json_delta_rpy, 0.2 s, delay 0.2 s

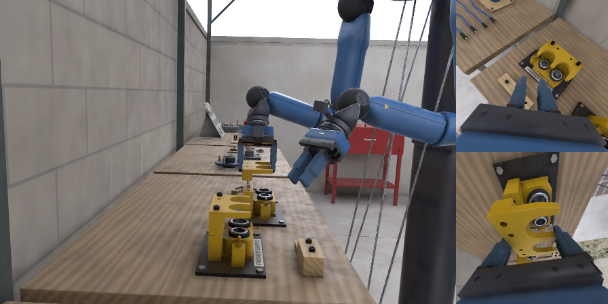R 453 -92 135, 14 41 -90, -95 32 0, 84. L 474 220 172, 68 21 -71, 29 -96 -1, 25. Base. Camera 865 967 348, -29 -95 -15, -96 29 3

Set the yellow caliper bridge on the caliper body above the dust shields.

{"right": {"position": {"x": -1.0, "y": 1.6, "z": -2.6}, "grip": 0.70}}
